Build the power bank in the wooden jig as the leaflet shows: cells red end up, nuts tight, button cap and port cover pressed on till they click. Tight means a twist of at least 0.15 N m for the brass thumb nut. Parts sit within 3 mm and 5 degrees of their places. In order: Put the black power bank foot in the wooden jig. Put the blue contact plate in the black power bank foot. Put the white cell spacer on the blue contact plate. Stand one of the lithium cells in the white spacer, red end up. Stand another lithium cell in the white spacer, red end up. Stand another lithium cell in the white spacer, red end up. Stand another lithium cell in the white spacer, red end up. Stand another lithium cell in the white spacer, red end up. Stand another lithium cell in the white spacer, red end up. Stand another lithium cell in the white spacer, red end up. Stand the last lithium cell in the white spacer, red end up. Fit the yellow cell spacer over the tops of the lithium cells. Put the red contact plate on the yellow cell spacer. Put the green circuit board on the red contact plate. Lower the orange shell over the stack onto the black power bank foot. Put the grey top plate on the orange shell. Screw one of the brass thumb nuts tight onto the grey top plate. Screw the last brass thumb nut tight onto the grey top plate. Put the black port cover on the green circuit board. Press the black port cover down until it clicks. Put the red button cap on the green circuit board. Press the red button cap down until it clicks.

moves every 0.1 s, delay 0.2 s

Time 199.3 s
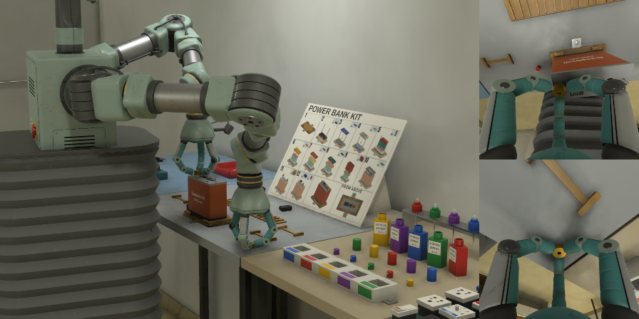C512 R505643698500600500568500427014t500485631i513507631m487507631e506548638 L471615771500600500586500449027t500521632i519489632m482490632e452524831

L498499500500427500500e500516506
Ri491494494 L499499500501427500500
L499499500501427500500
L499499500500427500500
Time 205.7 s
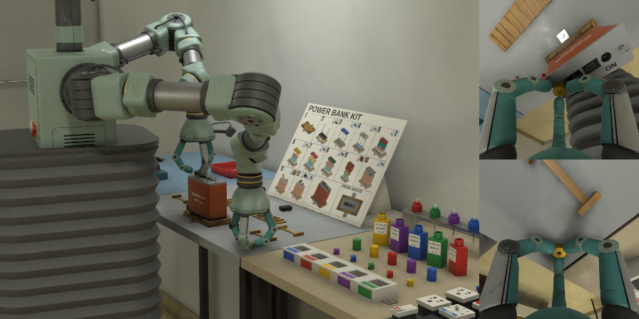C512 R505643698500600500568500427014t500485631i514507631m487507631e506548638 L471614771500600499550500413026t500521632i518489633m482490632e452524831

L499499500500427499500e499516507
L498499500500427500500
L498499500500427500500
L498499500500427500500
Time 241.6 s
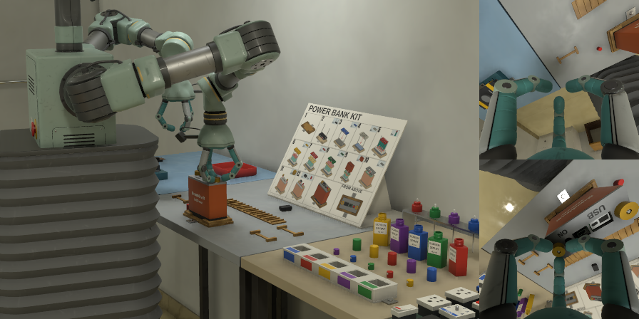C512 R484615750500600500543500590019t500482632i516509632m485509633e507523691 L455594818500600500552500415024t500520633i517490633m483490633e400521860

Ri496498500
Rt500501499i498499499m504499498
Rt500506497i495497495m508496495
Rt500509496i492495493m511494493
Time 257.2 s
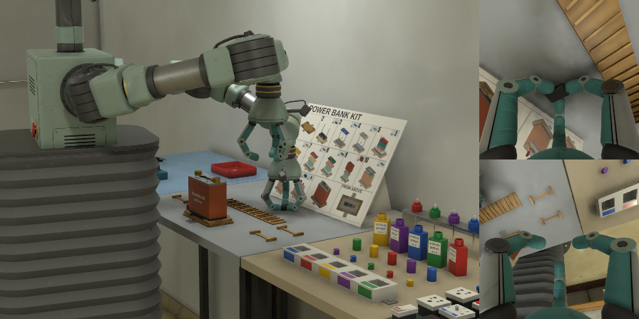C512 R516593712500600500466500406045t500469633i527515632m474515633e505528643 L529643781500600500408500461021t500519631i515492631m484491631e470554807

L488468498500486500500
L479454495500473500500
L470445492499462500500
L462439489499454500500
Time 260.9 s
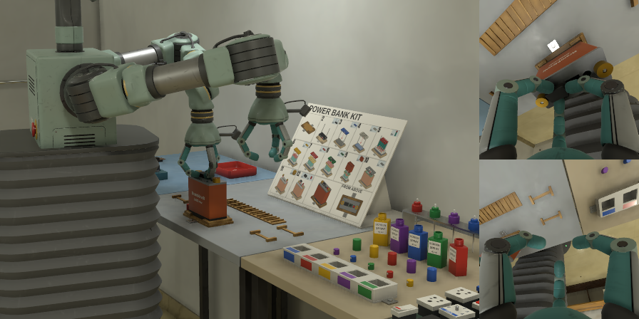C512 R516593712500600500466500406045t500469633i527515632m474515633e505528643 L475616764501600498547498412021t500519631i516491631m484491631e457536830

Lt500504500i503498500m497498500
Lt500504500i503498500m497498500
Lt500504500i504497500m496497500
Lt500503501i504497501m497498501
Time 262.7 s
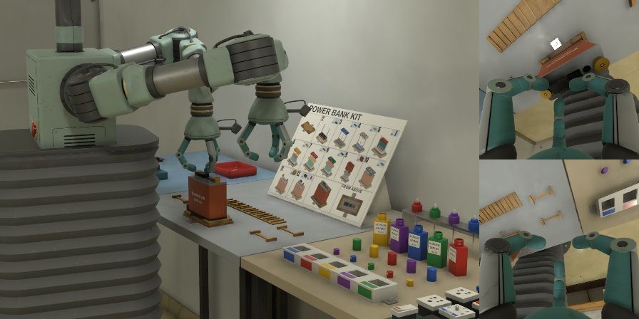C512 R516593712500600500466500406045t500469633i527515632m474515633e505528643 L474612765501600500547500412035t500526632i522487632m478487632e456532830

L499500500i490506500
Lt500490500i490506500m510506500
Lt500501499i497502498m503501498
Lt500501500i498501500m502501500
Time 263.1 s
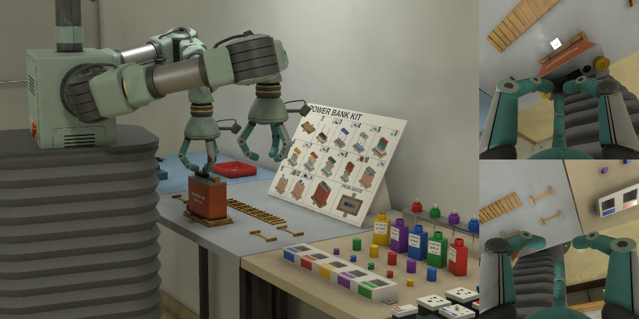C512 R516593712500600500466500406045t500469633i527515632m474515633e505528643 L474612765500600500547500412015t500514633i514492633m486492633e456532830

Lt500500499i498501499m502501499
Lt500496498i495503497m505503497
Lt500501500i499500500m500500501
Lt500498500i497501499m502502499
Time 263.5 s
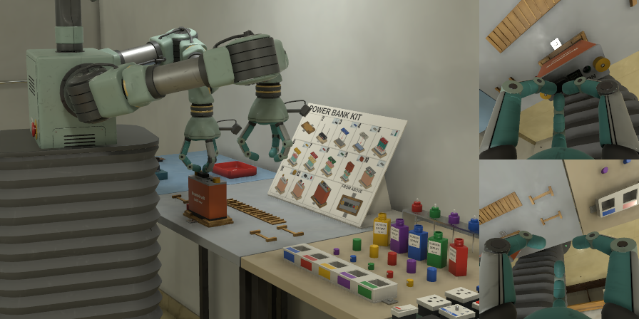C512 R516593712500600500466500406045t500469633i527515632m474515633e505528643 L474612765500600500547500412010t500514632i511494632m490494632e456533830

Lt500499501i501499502m499500502
Lt500499500i499501500m501501500
Lt500499501i501500501m499499501
Li501500501
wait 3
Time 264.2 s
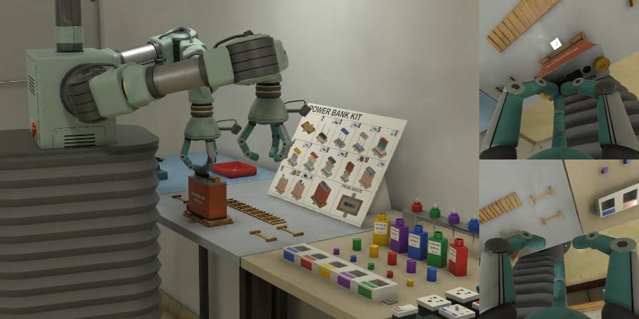C512 R516593712500600500466500406045t500469633i527515632m474515633e505528643 L474612765500600500547500412006t500511633i509495632m490494632e456533830

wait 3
L499500500
L499503500
L498506500
L498508500
L499508500
L498511501m500500501
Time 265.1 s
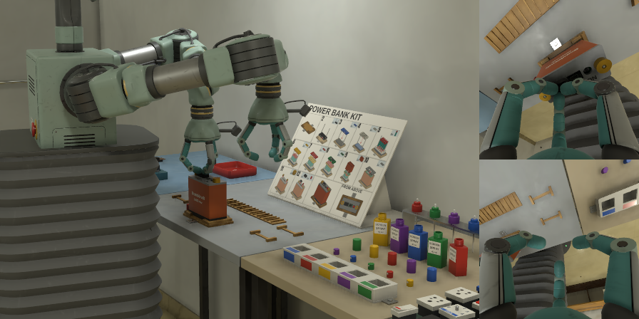C512 R516593712500600500466500406045t500469633i527515632m474515633e505528643 L474613765501600500547500412006t500511632i509495632m490494632e456534829

L498513501
L498513501t500499500i498501500m501501500
Lt500497499i495503498m504503498
Lt500495498i492505496m508505496
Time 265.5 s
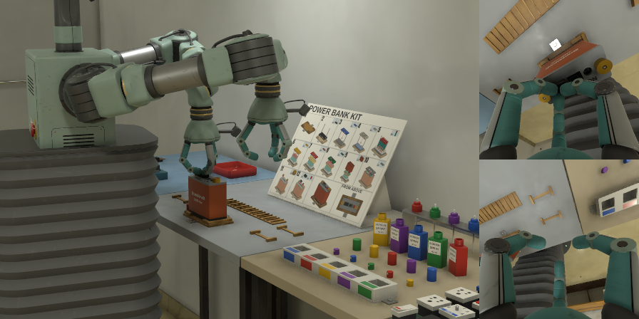C512 R515593712500600500466500406045t500469633i527515632m474515633e505528643 L474614765501600500547499412006t500510631i510494631m490494631e456534830

Lm506504497
hold
L498508502
L498503502
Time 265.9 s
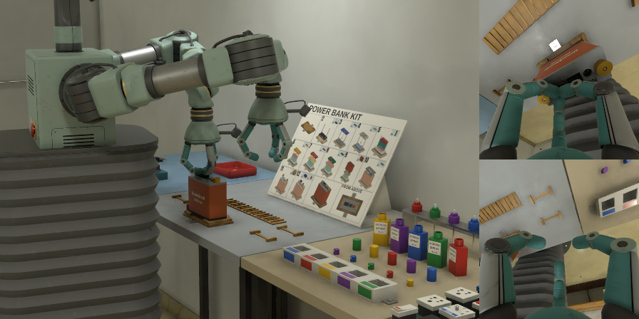C512 R516593712500600500466500406045t500469633i527515632m474515633e505529643 L475615764502600500547499412000t500508628i506496628m494496628e456535829

L497495502m504502499
L497488503500498501500t500501501i499501500m500500501
L495482506500495501500t500507502i506496502m494496502
L491482513500484500500t500511503i511494503m490494503
L485487521500473500500t500510502m490494503
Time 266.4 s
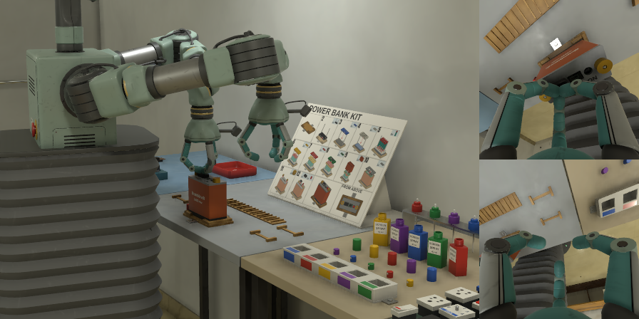C512 R516593712500600500466500406045t500469633i527515632m474515633e505529643 L474613765500600500548500412000t500509630i506496630m493496629e456534830

L480494529500463500500i507496502
L479499533500458500500
L479506533500455500500
L481515530500456500500
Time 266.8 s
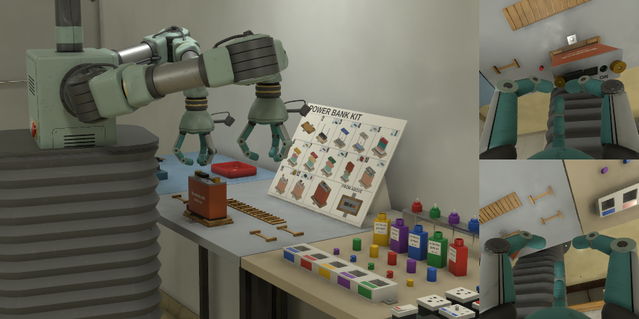C512 R516593712500600500466500406045t500469633i527515632m474515633e505528643 L470609773500600500575499433023t500519632i517491633m483490632e450532836

L486530522500463501500
L491543513500473501500
L496550505500485500500
L498548501e504532497
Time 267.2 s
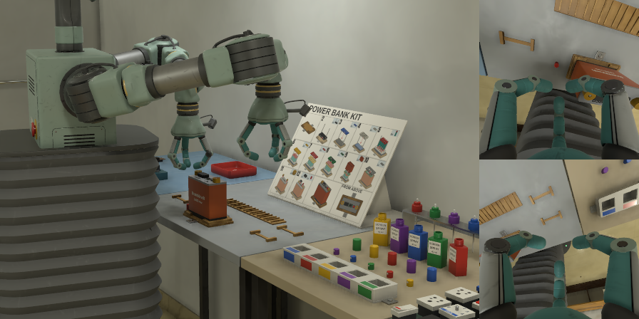C512 R516593712500600500466500406045t500469633i527515632m474515633e505528643 L463618783500600499598500481024t500520632i517490633m483490632e440543847

L499539500
L498529499
L499516500
hold
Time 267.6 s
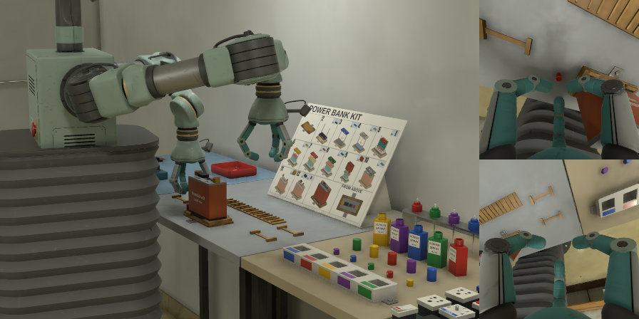C512 R516593712500600500466500406045t500469633i527515633m474515633e505528643 L463632783500600499599500487024t500520632i517490633m483490632e441551847

hold
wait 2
L499499500500499500500
L499503499
L498510499
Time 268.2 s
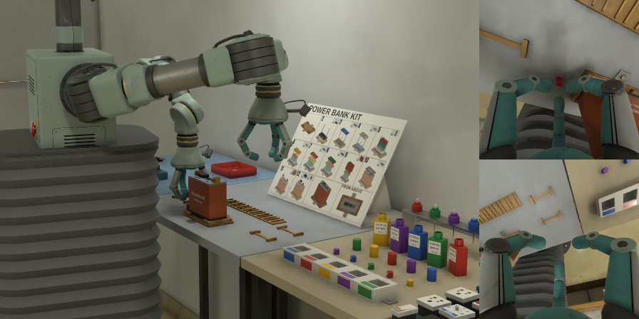C512 R516593712500600500466500406045t500469633i527515632m474515633e505528643 L463635784500600499599500487024t500520632i517490633m483490632e441554847

L498515499
L499516500501500500500
L500512500
L499506499
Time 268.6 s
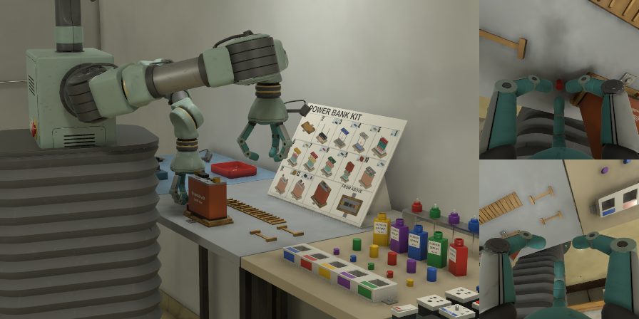C512 R516593712500600500466500406045t500469633i527515632m474515633e505528643 L463639783500600500599500488024t500520632i517490633m483490632e441557846

hold
hold
hold
L499499500t500494500i495503500m504502500
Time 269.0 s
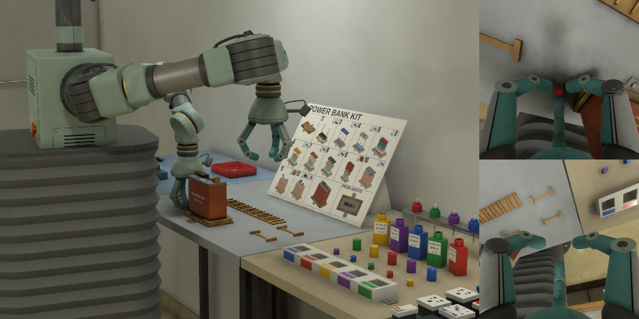C512 R516593712500600500466500406045t500469633i527515632m474515633e505528643 L463641783500600500599500488024t500520632i517490633m483490632e442559846

hold
Lm504502500
Lt500496500i495503499m504503500
Lt500497500i495503500m504503500
Lt500496500m504503500
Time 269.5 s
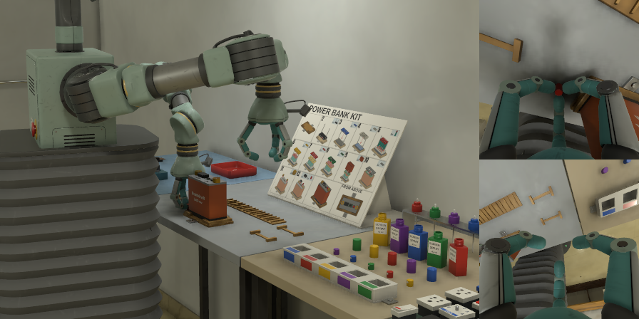C512 R516593712500600500466500406045t500469633i527515632m474515633e505528643 L463642783500600500599500488015t500514632i513493633m486492633e442559846

Lt500501500i499500500m501500500
Lt500499498i497502497m503501497
Lt500497497i494503495m506503495
Lt500495497i493504494m507504495
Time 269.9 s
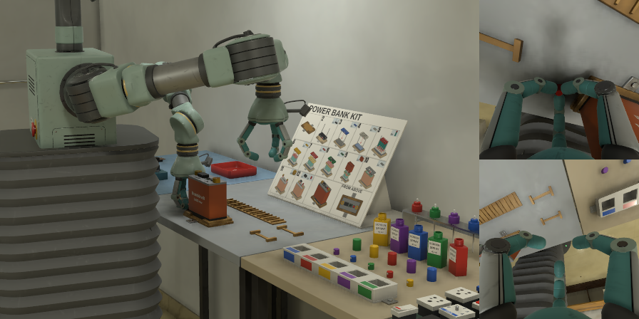C512 R516593712500600500466500406045t500469633i527515633m474515633e505528643 L463641783500600500599500488009t500512633i511494634m488494633e442559846

hold
Lt500497499i496502497m504502498
hold
hold
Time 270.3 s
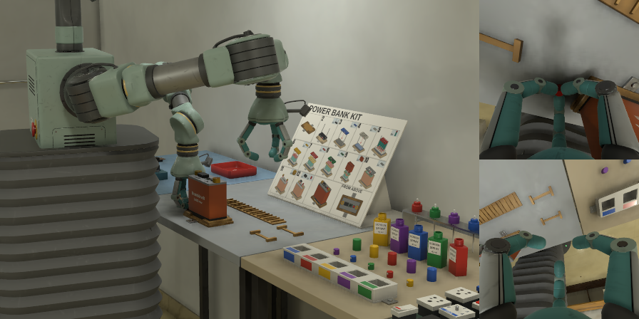C512 R516593712500600500466500406045t500469633i527515633m474515633e505528643 L463642783500600500599500488008t500512632i510494632m489494632e442559846

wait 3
L500500499
hold
hold
L499499500
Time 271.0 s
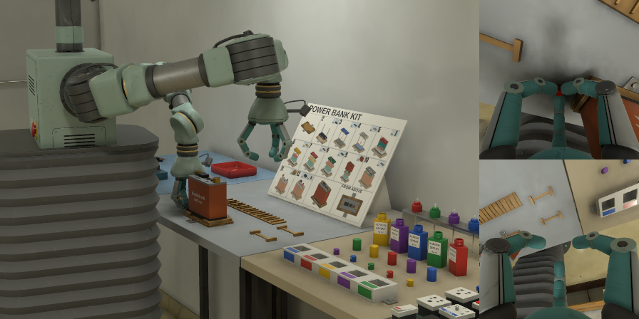C512 R516593712500600500466500406045t500469633i527515632m474515633e505528643 L463642783500600500599500488008t500512632i510494632m489494632e442559846

hold
L499498500
L499495500
L499490500
L499478500
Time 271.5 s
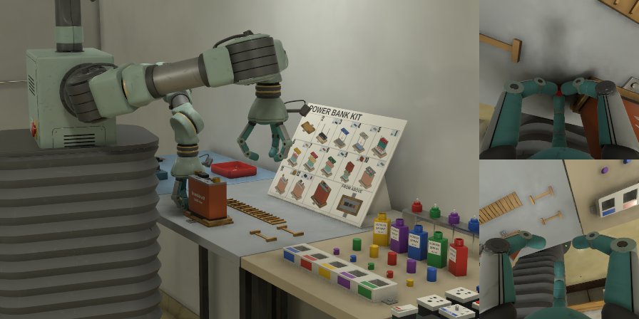C512 R516593712500600500466500406045t500469633i527515633m474515633e505528643 L463642783500600500599500488008t500512632i510494632m489494632e442559846

L499465499
L499447499
L500435498
L505429490500498500500
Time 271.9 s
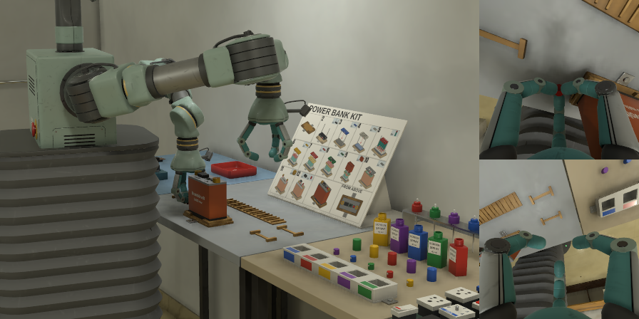C512 R516593712500600500466500406045t500469633i527515632m474515633e505528643 L463635783500600500599500488008t500512632i510494632m489494632e442555846

L512433478500496500500t500497498i495504497m505503497
L524453459500493501500t500496497m505504496e534470465
L533477445500492501500i494504496m506504496
L536499439500492501500m505503496
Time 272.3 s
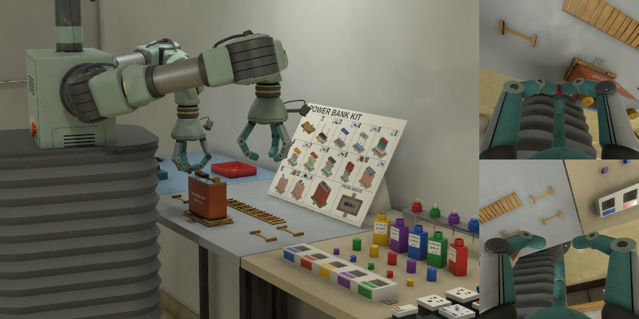C512 R516593712500600500466500406045t500469633i527515632m474515633e505528643 L465612780501600500599499490008t500512632i510494632m489494632e442540845

L533510444500493500500t500497498i496503497m504502497
L524516458500494499500
L514517473499496499500i495503497m505503497
L506512488t500496497i494504496m506504496
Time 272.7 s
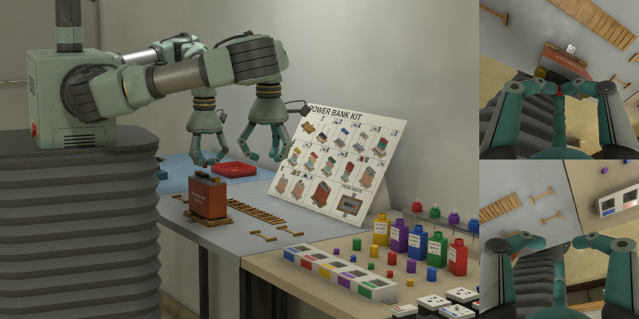C512 R516593712500600500466500406045t500469633i527515632m474515633e505529643 L477608761499600501600501499008t500512632i510495632m489494632e459537827

Lt500497498i496503497m504503497
Lm504502498
L499499500
hold
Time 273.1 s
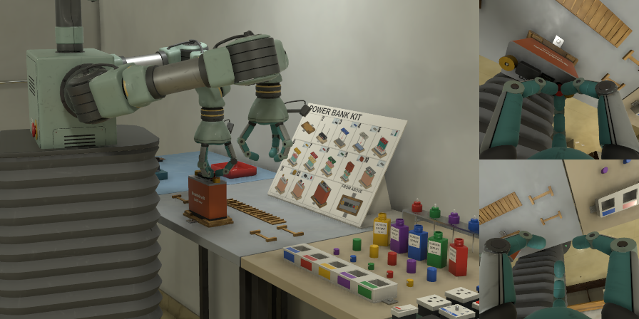C512 R516593712500600500466500406045t500469633i527515632m474515633e505528643 L481613753500600500600500503008t500512632i510495632m489494632e464542820

hold
hold
hold
hold
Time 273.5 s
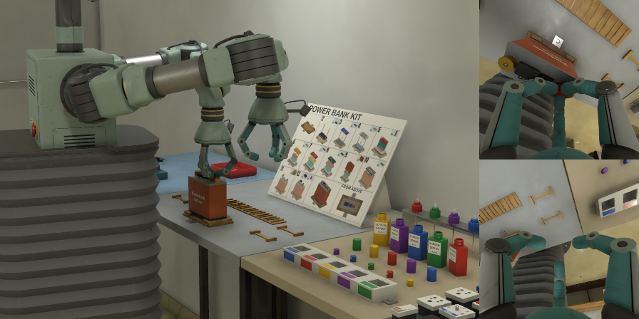C512 R516593712500600500466500406045t500469633i527515632m474515633e505528643 L482613753500600500600500502008t500512632i510495632m489494632e464542820

hold
L498500501500501501500
L497501502
L497501502500502501500
hold
L498501501
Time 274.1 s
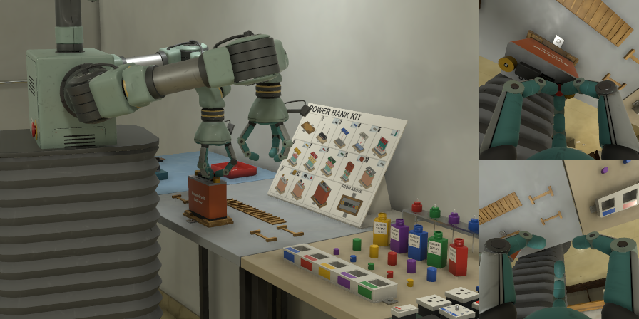C512 R516593712500600500466500406045t500469633i527515632m474515633e505529643 L481613754499600500600501502008t500512632i510495632m489494632e464542820

L499503500
L499503500
hold
hold
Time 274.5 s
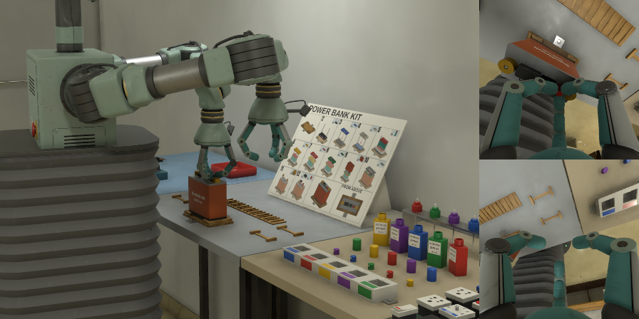C512 R516593712500600500466500406045t500469633i527515632m474515633e505529643 L481615754499600500600501500008t500512632i510495632m489494632e464543820

hold
Lt500499500i498501499m502502499
Lt500499500i499500500m501500500
Lt500502500i501499500m499499500
Lt500503500i502499500m498498500
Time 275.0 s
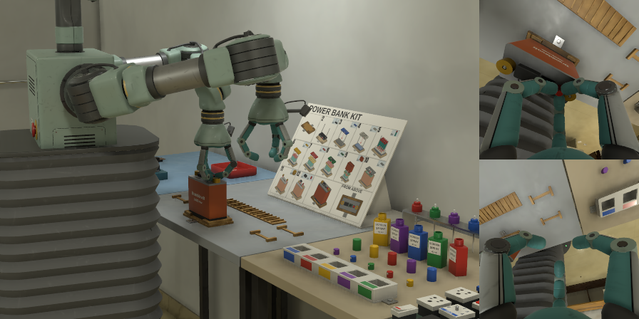C512 R516593712500600500466500406045t500469633i527515632m474515633e505528643 L481615754499600500600501501009t500513632i511495633m489494633e464543820

Lt500502499
hold
Li502499500
L498497501t500501501
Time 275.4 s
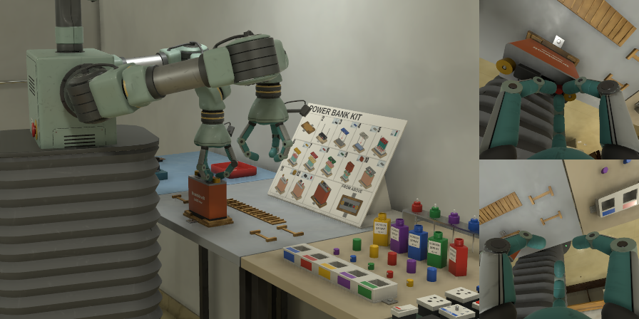C512 R516593712500600500466500406045t500469633i527515632m474515633e505529643 L481615754499600500600501500014t500515631i512494633m487492633e464543820

L498495501i501499500
L499491501
L499490500
L499492499500500499500
L499496499
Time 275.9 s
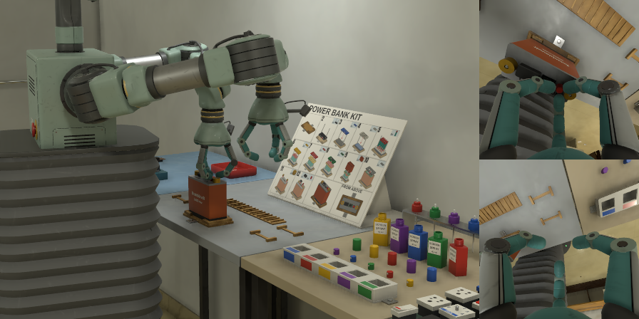C512 R516593712500600500466500406045t500469633i527515632m474515633e505528643 L481613754499600500600501500015t500516632i514493633m487492633e463541820

hold
hold
Lt500495500i495502500m504503500
hold
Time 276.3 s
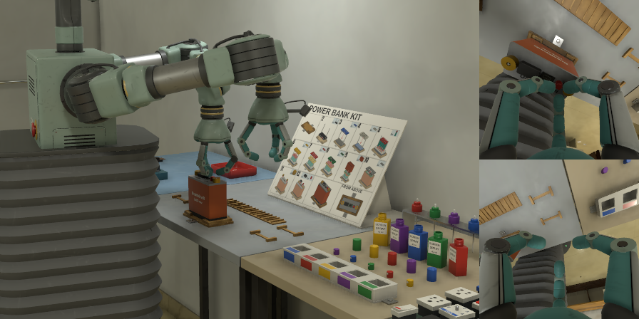C512 R516593712500600500466500406045t500469633i527515632m474515633e505529643 L481612753500600500600500500015t500516632i514493633m487492633e464541820

Lt500495500i495502500m504503500
Lt500496500i495503500m505503500
Lt500496500i496503500m505502500
Lt500496500i495503500m505502500
